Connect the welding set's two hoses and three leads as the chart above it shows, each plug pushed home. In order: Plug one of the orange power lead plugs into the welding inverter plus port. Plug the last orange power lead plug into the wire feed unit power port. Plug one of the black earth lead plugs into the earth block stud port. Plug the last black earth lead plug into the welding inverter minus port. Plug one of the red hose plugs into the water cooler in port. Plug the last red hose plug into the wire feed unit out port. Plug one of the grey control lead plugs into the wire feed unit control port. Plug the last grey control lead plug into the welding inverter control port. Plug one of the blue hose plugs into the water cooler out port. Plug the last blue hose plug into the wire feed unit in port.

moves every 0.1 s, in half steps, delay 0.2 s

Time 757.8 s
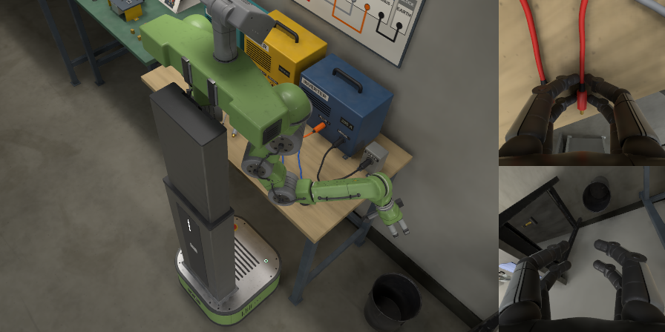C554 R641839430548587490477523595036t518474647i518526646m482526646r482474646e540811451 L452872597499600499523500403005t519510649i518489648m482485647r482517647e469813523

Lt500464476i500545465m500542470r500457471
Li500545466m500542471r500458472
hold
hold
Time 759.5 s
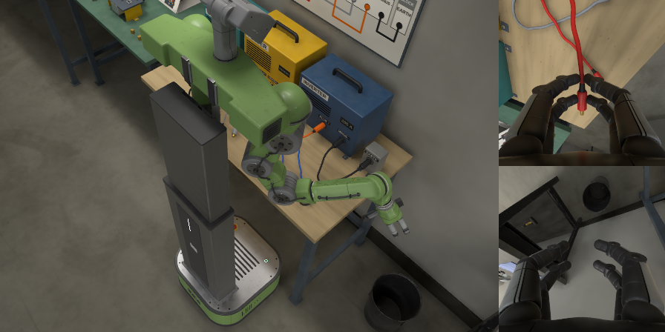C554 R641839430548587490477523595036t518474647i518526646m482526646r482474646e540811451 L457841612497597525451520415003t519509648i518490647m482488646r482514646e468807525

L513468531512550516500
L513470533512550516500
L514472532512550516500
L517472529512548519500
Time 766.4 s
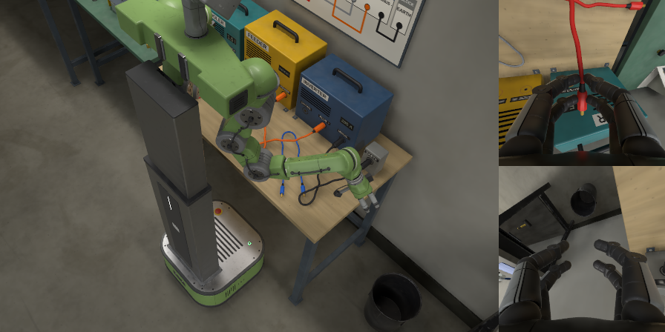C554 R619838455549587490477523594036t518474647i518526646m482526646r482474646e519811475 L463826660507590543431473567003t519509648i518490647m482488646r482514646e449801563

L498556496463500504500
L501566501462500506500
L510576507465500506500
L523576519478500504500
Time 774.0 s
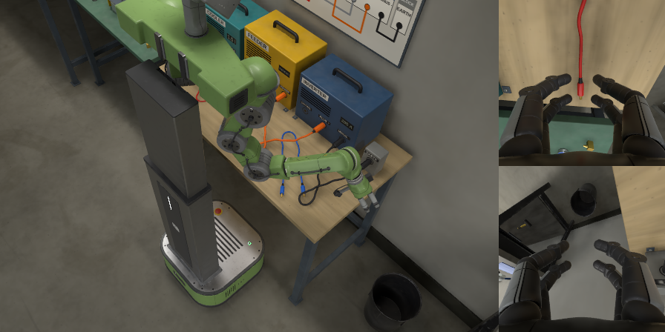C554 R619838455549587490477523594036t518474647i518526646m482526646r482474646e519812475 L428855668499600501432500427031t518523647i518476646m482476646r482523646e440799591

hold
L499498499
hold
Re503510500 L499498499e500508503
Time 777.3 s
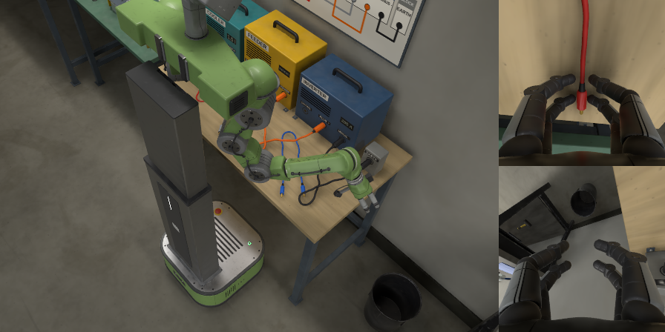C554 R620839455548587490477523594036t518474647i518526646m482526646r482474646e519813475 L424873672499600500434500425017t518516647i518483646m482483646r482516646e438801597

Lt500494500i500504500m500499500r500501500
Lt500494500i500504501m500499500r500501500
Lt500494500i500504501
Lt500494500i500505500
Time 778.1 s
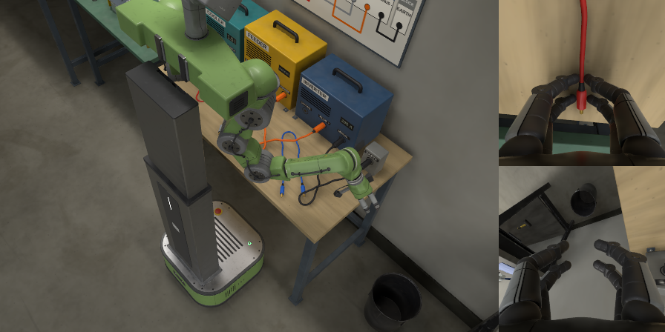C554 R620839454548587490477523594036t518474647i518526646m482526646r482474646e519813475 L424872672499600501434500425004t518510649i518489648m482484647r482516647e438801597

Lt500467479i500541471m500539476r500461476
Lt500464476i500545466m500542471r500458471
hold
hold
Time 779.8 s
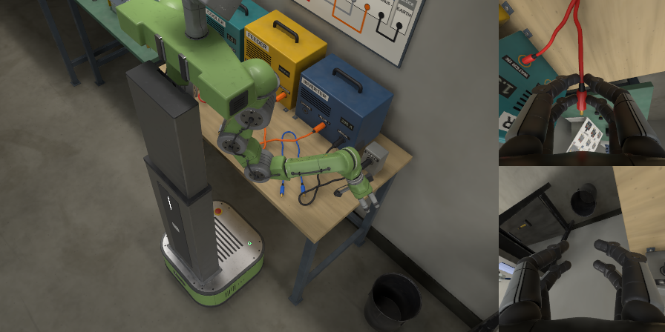C554 R620839455548587490477524594036t518474647i518526646m482526646r482474646e519813475 L448830660502592539403512477003t518509648i518490647m482487646r482513646e446806568

L579472470508550515500
Re500502500 L582488467503552514500e506488479
L585500461498552514500
L586514451492552514500
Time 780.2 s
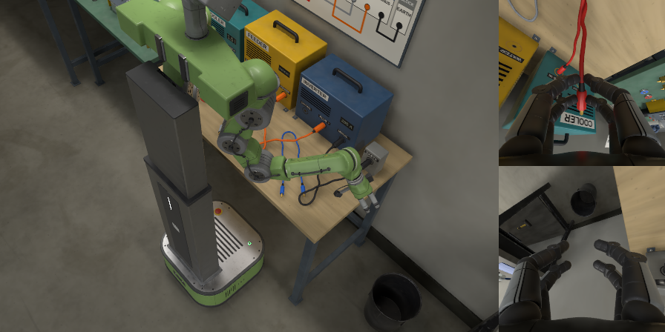C554 R620839455548587490477523594036t518474647i518526646m482526646r482474646e519813475 L464822654507589546401501513003t519509648i518490647m482487646r482513646e448806560

L585522443488550516500
L581534433479546516500
L578546427470542518500
L572556428467534518500
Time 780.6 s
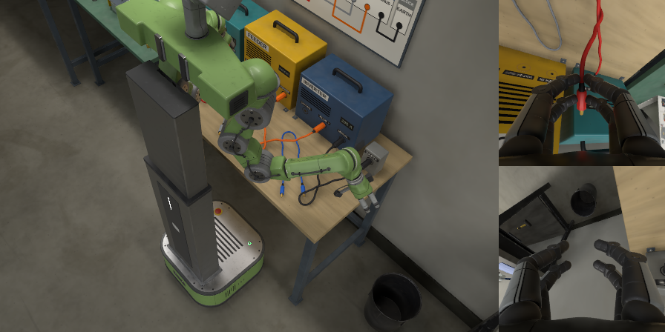C554 R620839455548587490477523594036t518474647i518526646m482526646r482474646e519813475 L482826643512592537412492548003t519509648i518490647m482487646r482513646e450804557

L566564431467528516500
L557574435468524514500
L549580444471520511500
L540580471480510506500
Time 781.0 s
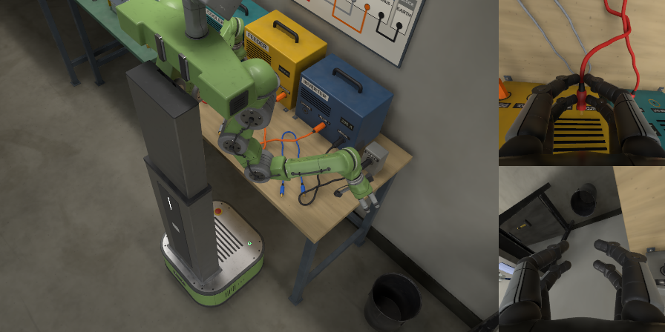C554 R620839455548587490477523594036t518474647i518526646m482526646r482474646e519813475 L497838628505599513427495568003t519509648i518490647m482487646r482513646e453801559

L534572501492504500500
L532548521
L529524527
L518506519
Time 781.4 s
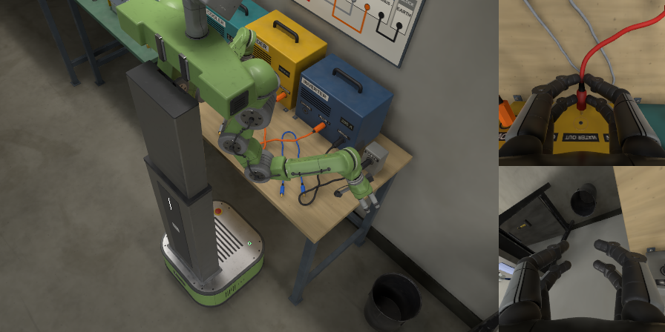C554 R620839455548587490477523594036t518474647i518526646m482526646r482474646e519813475 L506854624500600501433500574003t519509648i518490647m482487646r482513646e458804563

L505500507
hold
hold
hold
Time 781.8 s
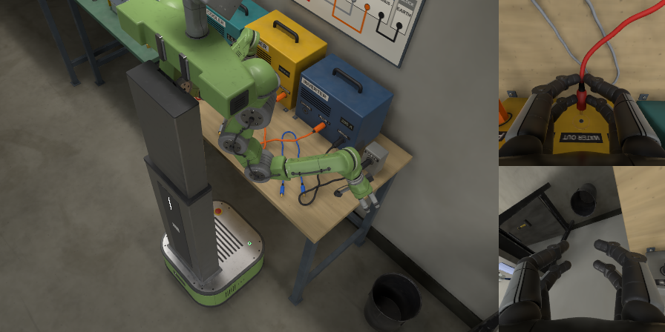C554 R620839455548587490477523594036t518474647i518526646m482526646r482474646e519813475 L509856627501600501433500574003t519509648i518490647m482487646r482513646e461804567

hold
hold
L506498505499500501500
L510496509496500504500
L513496512495500506500
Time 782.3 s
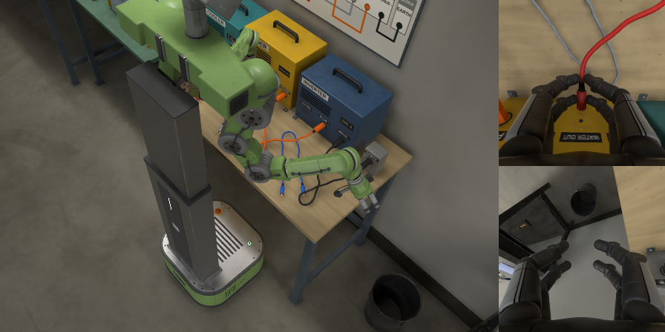C554 R620839455548587490477523594036t518474647i518526646m482526646r482474646e519813475 L509856627502600501433500574003t519509648i518490647m482487646r482513646e461804566

L512498514496500504500
L510498512497500503500
L510498509
L509498508
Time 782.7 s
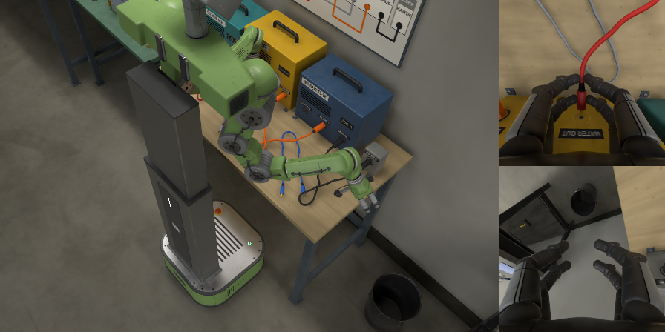C554 R620839455548587490477523594036t518474647i518526646m482526646r482474646e519813475 L512856630498600498433500574003t519509648i518490647m482487646r482513646e465802571

L509498508
hold
hold
hold
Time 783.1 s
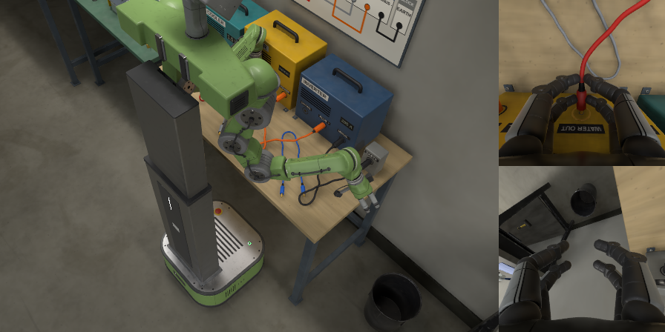C554 R620839455548587490477523594036t518474647i518526646m482526646r482474646e519813475 L514856631497600497433500574003t519509648i518490647m482487646r482513646e467802574

hold
L502498504
L503496506
L507496510
L513496512501500499500
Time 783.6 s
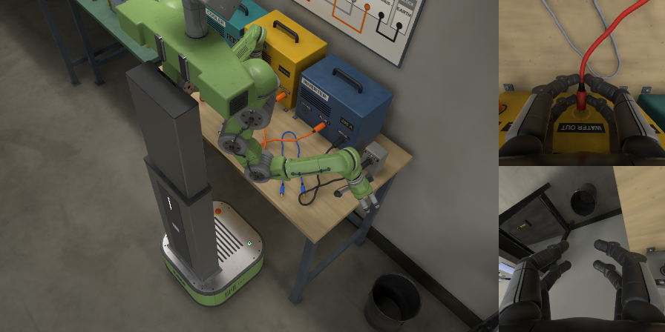C554 R620839455548587490477523594036t518474647i518526646m482526646r482474646e519813475 L514856632497600497433500574003t519509648i518490647m482487646r482513646e467801574

L516496515
L515496516
L513496515
hold
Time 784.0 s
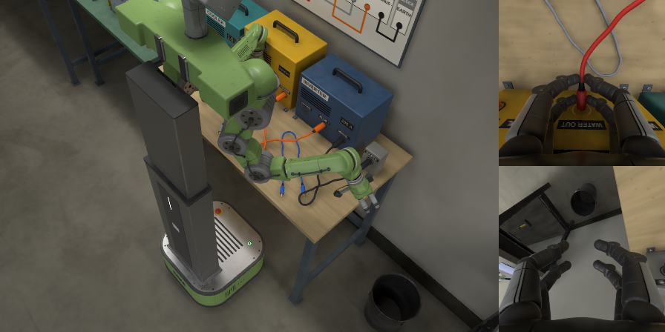C554 R619839454549587490477523594036t518474647i518526646m482526646r482474646e519813475 L515856633497600497433500574003t519509648i518490647m482487646r482513646e469801576

L509498511
L505498507
L502498504
L499498501
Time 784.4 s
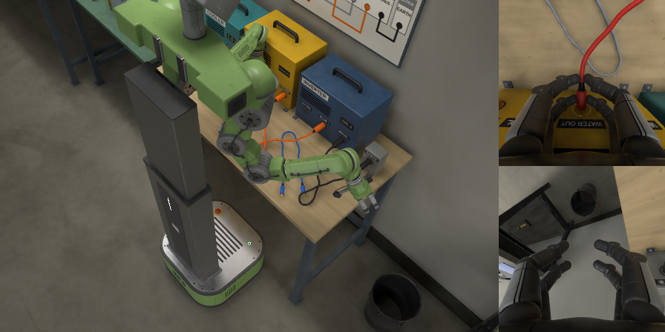C554 R619838454549587491477523595036t518474647i518526646m482526646r482474646e519813475 L515856633497600497433500574003t519509648i518490647m482487646r482513646e469801576

hold
hold
hold
L501496501
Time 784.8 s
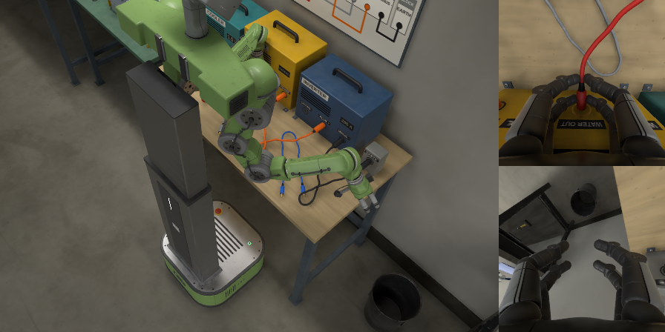C554 R620839455548587490477523594036t518474647i518526646m482526646r482474646e519813475 L515856633498600498433500574003t519509648i518490647m482487646r482513646e468801575

L500496503501500499500
L505496507
L509496511
L513496512
L516496518
hold
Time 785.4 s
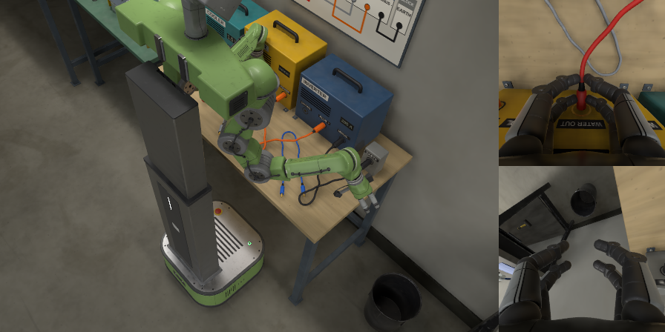C554 R619838454549587490477523594036t518474647i518526646m482526646r482474646e519813475 L515856633497600497433500574003t519509648i518490647m482487646r482513646e469801576

hold
L507498510
L503498506
L499498501
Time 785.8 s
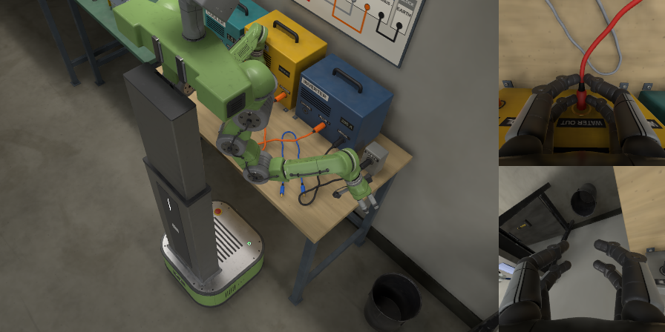C554 R619838453549587491477523595036t518474647i518526646m482526646r482474646e519813475 L516856633498600498433500574003t519509648i518490647m482487646r482513646e470801577

L497500500
L499498499
hold
hold
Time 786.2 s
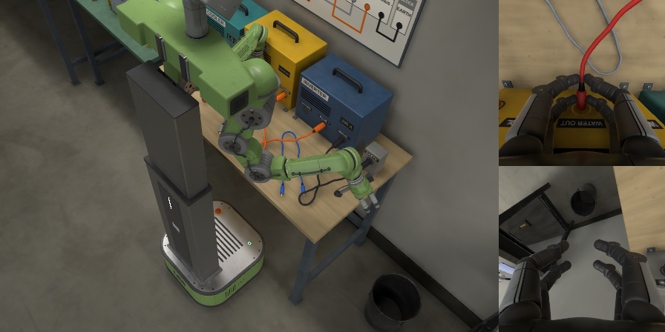C554 R620839455548587490477523594036t518474647i518526646m482526646r482474646e519813475 L516856633498600498433500575003t519509648i518490647m482487646r482513646e468801575

hold
hold
L497500500503500497500
L499500501504500496500
L506500505
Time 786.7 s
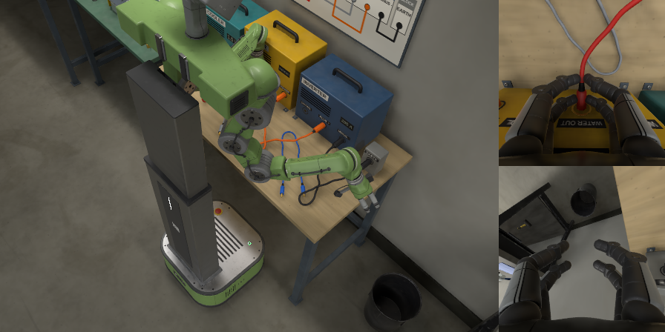C554 R620839455548587490477523594036t518474647i518526646m482526646r482474646e519813475 L516856633498600498433500575003t519509648i518490647m482487646r482513646e468801575

L512498511
L510496512
hold
L503498506
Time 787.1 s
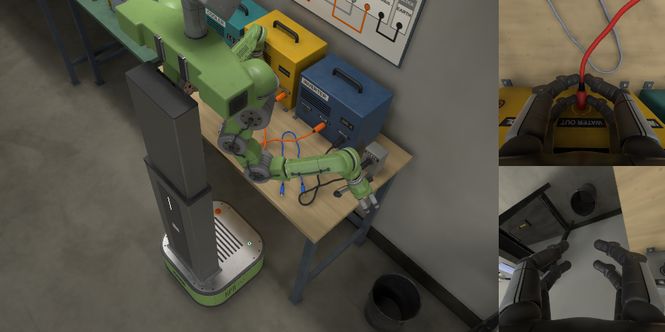C554 R619838454549587490477523594036t518474647i518526646m482526646r482474646e519813475 L516856634499600499433500574003t519509648i518490647m482487646r482513646e468802575

L500498503
L496498499
L496498496
L496498496
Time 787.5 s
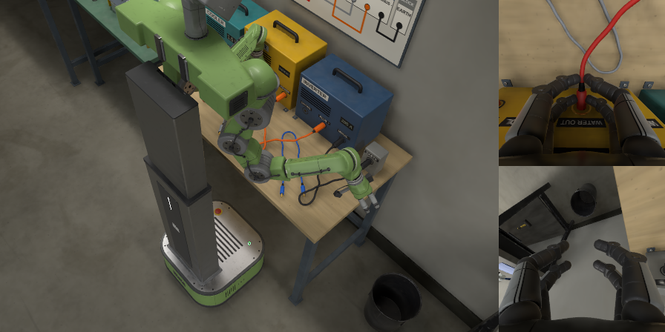C554 R620839454548587490477523594036t518474647i518526646m482526646r482474646e519813475 L516856634499600500433500575003t519509648i518490647m482487646r482513646e468802575

hold
hold
L499498499t500468479i500540471m500538475r500463476
L500498500t500486490i500521487m500520489r500480489
L501498501t500508497i500495498m500497499r500503499
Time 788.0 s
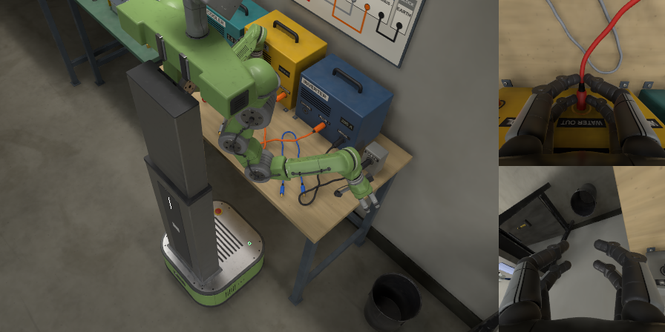C554 R620839455548587490477523594036t518474647i518526646m482526646r482474646e519813475 L516856633500600500433500575003t519509648i518490647m482487646r482513646e467802574

L499494499t500515499i500485500m500488501r500512501
L488470489t500517500i500482501m500487501r500513501
L478446480501504499500t500510501i500487501r500511501
L477436468505522494500t500503500i500495500m500496500r500504500
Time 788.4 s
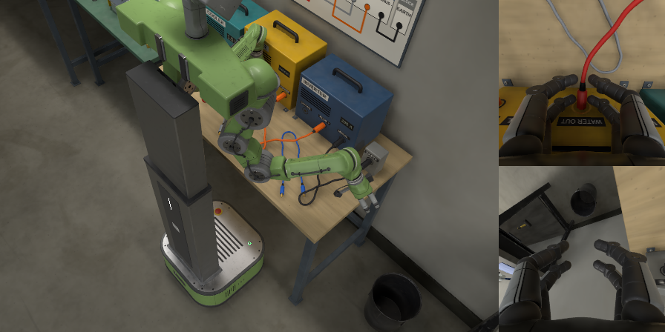C554 R620839455548587490477523594036t518474647i518526646m482526646r482474646e519813475 L516855633500600500433500575021t519520646i518483646m482481646r482520646e468802574

Re500502500 L483442460511542491500t500499500e467486456
L493460461515556489500m500501500r500499500
L500478467518560492500i500501500
L507490471520560494500
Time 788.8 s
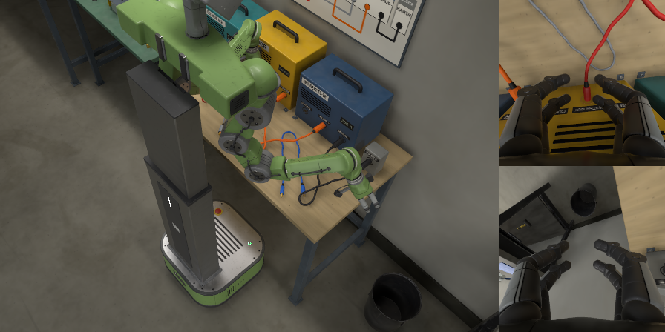C554 R620838455549587490477523594036t518474647i518526646m482526646r482474646e519813475 L512843627505600506449498586036t519526646i518474646m482474646r482526646e462800568

L510494474520560494500
L513494474518560495500
L513494471517558499500
L514496470516558501500
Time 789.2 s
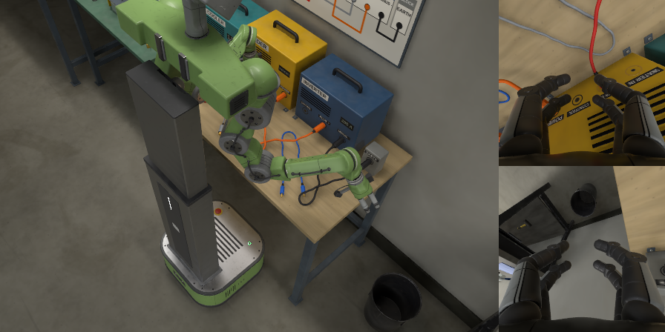C554 R620839455548587490477523594036t518474647i518526646m482526646r482474646e519813475 L515841622515598515490486599034t519525646i518475646m482475646r482526646e456801559

L517496470516560501500
L521498471517560502500
L523500469520560502500
L523500469524560498500
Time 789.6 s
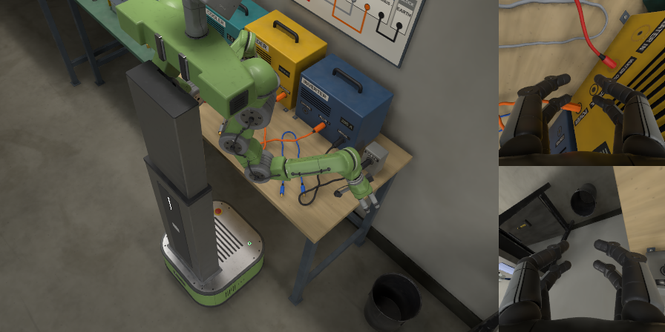C554 R620839455548587490477523594036t518474647i518526646m482526646r482474646e519813475 L518840616521596519531475592034t519525646i518475646m482475646r482526646e452802554

L518502465527560495500
L499504453524558500500
L480506439517558511500
L463506431511558521500
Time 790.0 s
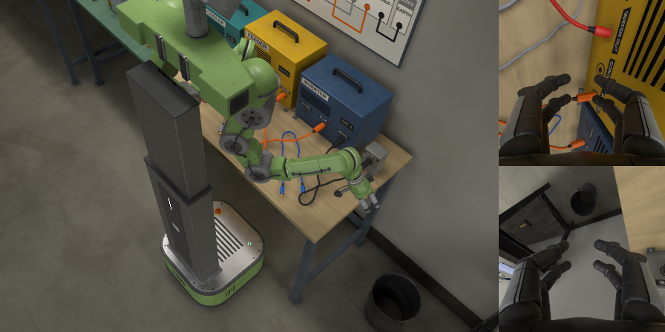C554 R620839455548587490477523594036t518474647i518526646m482526646r482474646e519813475 L523840609531592524566461565034t519525646i518475646m482475646r482526646e447803549

L456508427505556527500
L447512424498554531500e468492484
L442514422494554533500e474500490
Re497498500 L439514419489554533500e476506494
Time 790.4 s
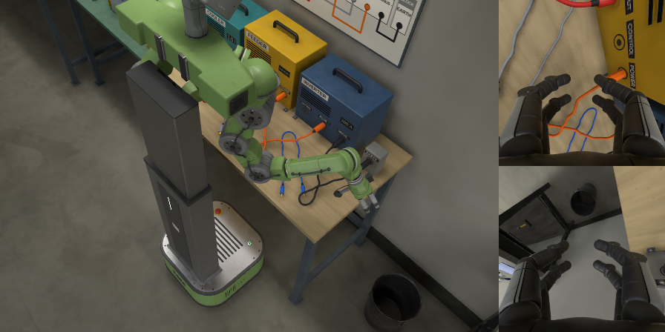C554 R620839454548587490477523594036t518474647i518526646m482526646r482474646e519813475 L516842595526595519591470530034t519525646i518475646m482475646r482526646e438801543

Re497496500 L437516421486552533500e474496495
L442526425484550529500e476496497
L448540433485544525500e476500497
Re499498499 L466550458488526516500
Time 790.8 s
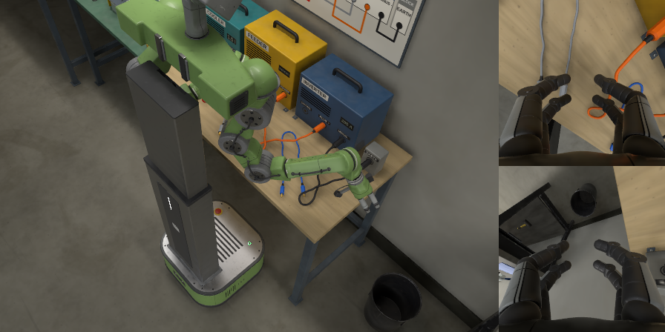C554 R620839455548587490477523594036t518474647i518526646m482526646r482474646e519813475 L503845578509599506599492494034t519525646i518475646m482475646r482526646e432801541

L485548484
L496532499
L499512501500500500500
hold
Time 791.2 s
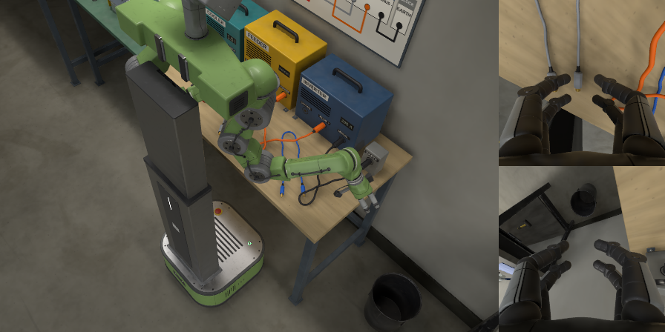C554 R620839454548587490477523594036t518474647i518526646m482526646r482474646e519813475 L497854570500600499598500478034t519525646i518475646m482475646r482526646e428802540

hold
hold
L493524502
L487550502
L486566503500502500500
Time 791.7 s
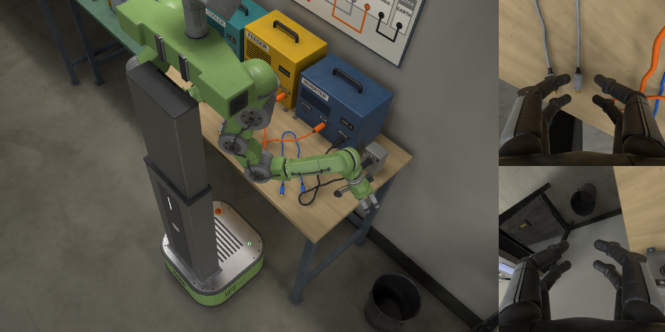C554 R620839454548587490477523594036t518474647i518526646m482526646r482474646e519813475 L497855571500600499597500478034t519525646i518475646m482475646r482526646e428803540

L487568502
L492560500
L497544500
L500522500
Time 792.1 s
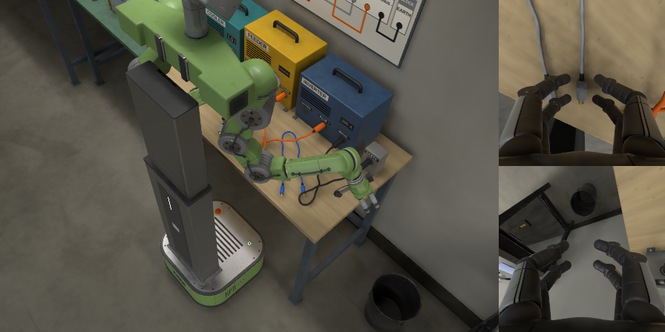C554 R620839455548587490477523594036t518474647i518526646m482526646r482474646e519813475 L495867571499600499597501477034t519525646i518475646m482475646r482526646e426806539

hold
L497502500
hold
Lt500498500i500502500m500502500r500498500
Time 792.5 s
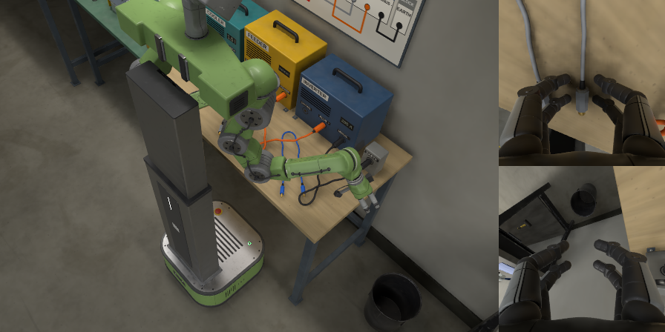C554 R620839454548587490477523594036t518474647i518526646m482526646r482474646e519813475 L495873571500600499597500477034t519525646i518475646m482475646r482526646e426807539

Lt500496500i500504500m500504500r500496500
Lt500496500
Lt500496500i500504500m500504500r500496500
Lt500496500i500504500m500504500r500496500
Lt500496500m500504500r500496500
Lt500496500i500504500m500504500r500496500
